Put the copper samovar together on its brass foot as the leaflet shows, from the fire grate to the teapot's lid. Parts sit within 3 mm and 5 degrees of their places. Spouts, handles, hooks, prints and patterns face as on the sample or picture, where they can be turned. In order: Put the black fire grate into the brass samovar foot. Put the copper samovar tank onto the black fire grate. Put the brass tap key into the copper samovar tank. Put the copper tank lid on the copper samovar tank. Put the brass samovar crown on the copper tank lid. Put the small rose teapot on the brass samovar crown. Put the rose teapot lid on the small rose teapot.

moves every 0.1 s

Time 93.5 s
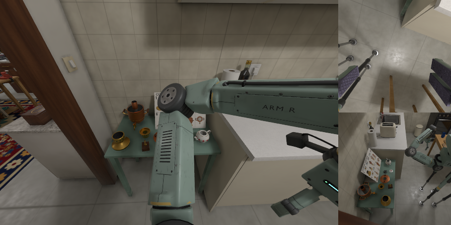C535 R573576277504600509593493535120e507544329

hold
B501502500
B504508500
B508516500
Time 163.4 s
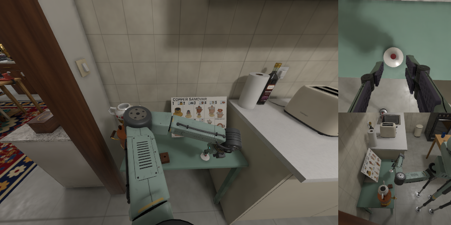C535 R560639352497591541600500506042e473565331

hold
R498508505499500499486
R496517510
R496523512
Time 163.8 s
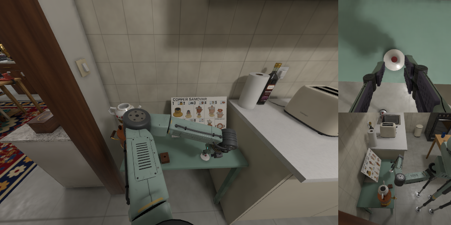C535 R558644354498592540600500506033e471567331

R498525511
R499520509
R500513506500501500472
R500507503
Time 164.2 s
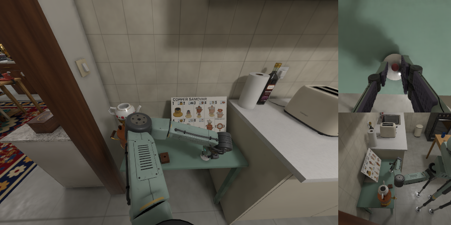C535 R558652358498592540600500505021e472573331

R500503501
hold
hold
R500488500e501491499
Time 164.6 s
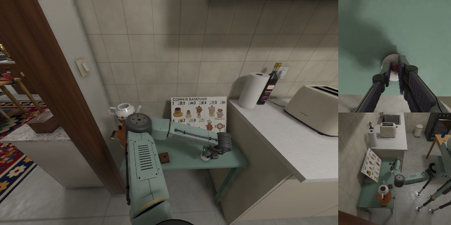C535 R558652358498592540600500505013e471573331

R500475500e498482497
R498462500
R494455500
R484453501
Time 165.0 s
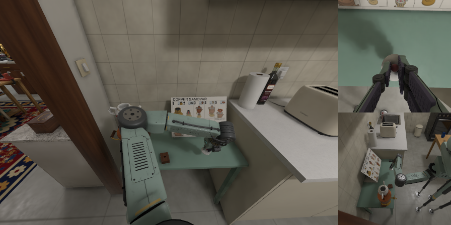C535 R556634358499592540600499505013e469564329

R475457501
R467459502e468478477
R463461503e467478473
R462462503500499500500
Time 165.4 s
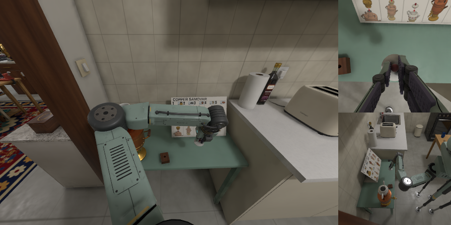C535 R542616359499592540600499505013e456555319

R461462502
R461461502
R461461503
R461462503e476491470
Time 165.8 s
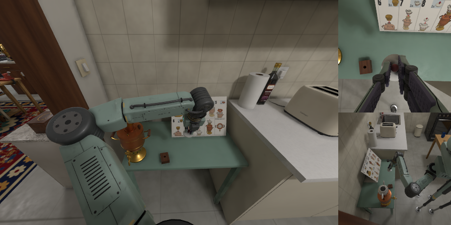C535 R525599360499592540600499506013e442551306

R461462503e478491470
R461461502e481493472
R461461502e484495474
R462463502e487496477
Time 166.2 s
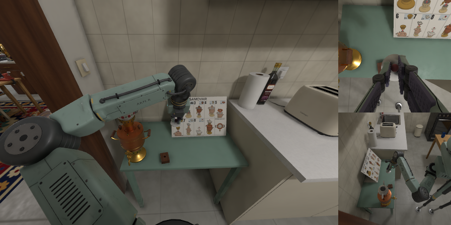C535 R508582361499592540600499506013e433548294

R462462503e489496479
R462462503e491495481
R461461503e493494482
R462462502e495493484
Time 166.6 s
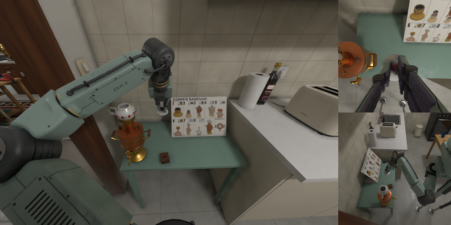C535 R491566362499592540600499506013e429546285

R461463502e496493485
R458468502e495496486
R453474503e494500486
R450485503e492504485
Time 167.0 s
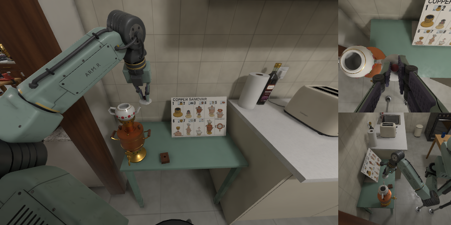C535 R472553363499592540600499506013e427545279

R447493503e491508485
R449499503e491510486
R454504503e491511488
R469509502e493510491
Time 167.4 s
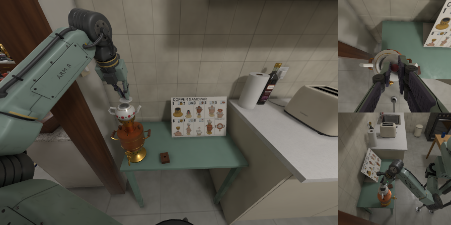C535 R451553364499592540600499506013e423549273

R483512501
R494508501
hold
hold
hold
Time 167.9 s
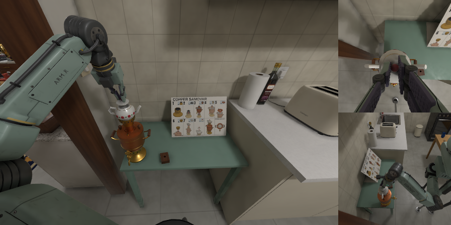C535 R448556364498592540600499506013e421552272

hold
hold
R501500500
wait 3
R500501500
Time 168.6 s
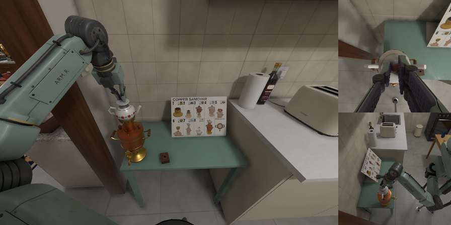C535 R448556364498592540600499506013e421552272

R500503500
R499505500500499500500
R499505500
R499505500
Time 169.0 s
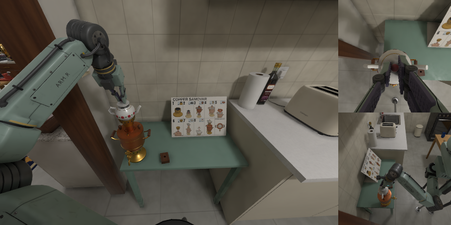C535 R448558364498592540600499507013e421553271

R500505500
R500506500
R500505500
R500505500
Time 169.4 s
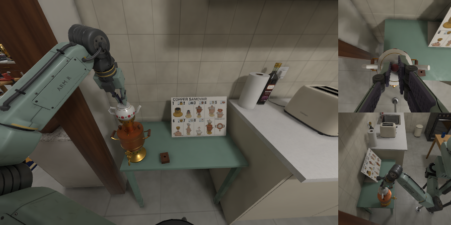C535 R448560364498592540600499507013e420554271

R500505499
R500504500
R500500500
hold
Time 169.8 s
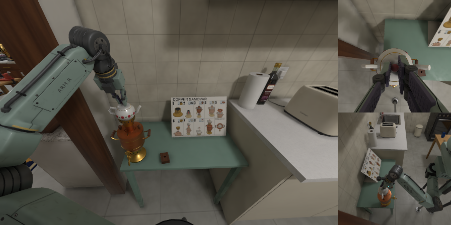C535 R448561364498592540600499507013e420555271

hold
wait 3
R500499500500500500515
hold
R500498500
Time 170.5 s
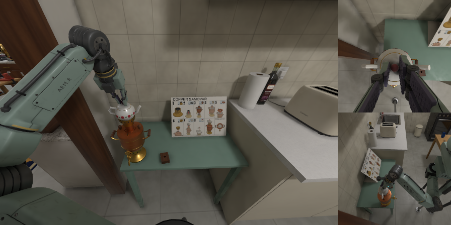C535 R448560364498592540600499507020e420555271

R500497499
R501488496
R503479490500500500540
R510476477501500500540
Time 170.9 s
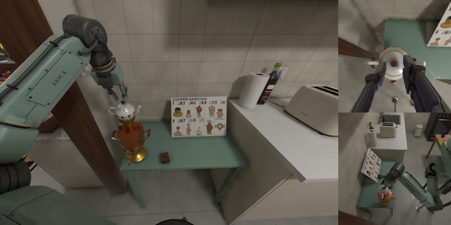C535 R449554361498592540600499507035e421553271

R516478465500500500538e500487481
R519480460e500487478
R519481459e501484473
R515486468500500500500e503482472
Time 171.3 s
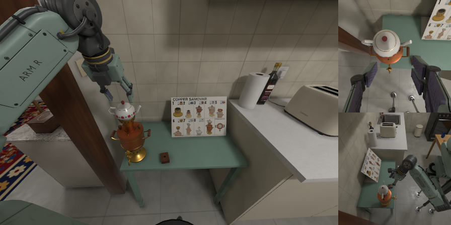C535 R457546344497591540600500507068e421547261

R510491479e503486480
R505496490
R502499497
hold
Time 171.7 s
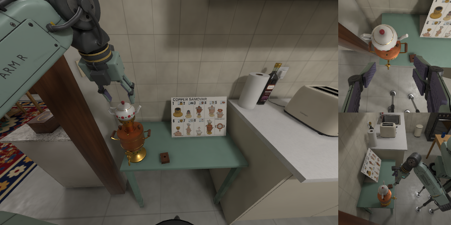C535 R459544340498591540600500507069e421544256

hold
hold
hold
hold
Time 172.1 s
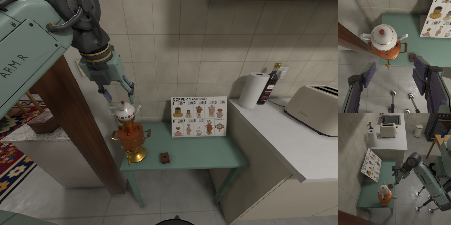C535 R459544340498592540600499507069e421544256

hold
hold
hold
hold
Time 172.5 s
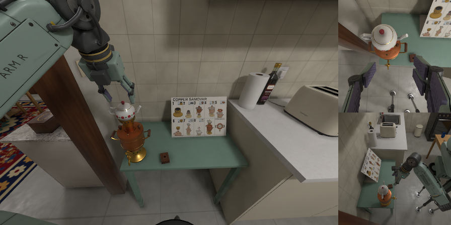C535 R459544340498592540600499507069e421544256

done
